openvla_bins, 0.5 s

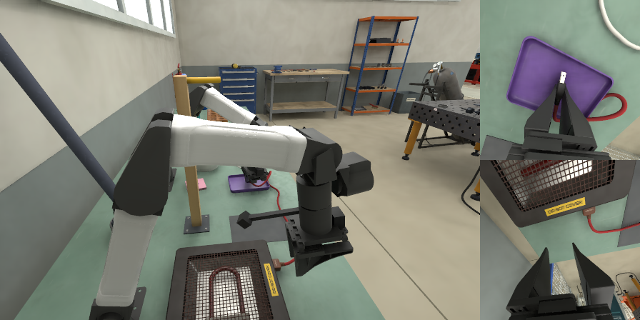R 114 209 464, 18 89 42, -4 -42 91, 44. L 33 78 941, -5 83 56, 92 -18 35, 13. Camera 513, -1 -90 -44

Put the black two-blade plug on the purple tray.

128 128 128 128 128 128 150 128 130 129 128 128 128 95
